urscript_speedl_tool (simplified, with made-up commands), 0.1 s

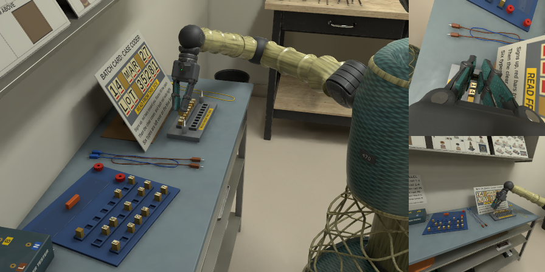R -75 816 1513, -16 84 -51, -96 0 30, 15. Base. Camera 939, 0 52 85, 100 -1 0

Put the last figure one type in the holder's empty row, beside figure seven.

speedl(in_tool([-0.197, -0.035, -0.133, 0.03, -0.02, -0.07]), a=5)
rq_move(236)
set_base([0.000, 0.000, 0.00])
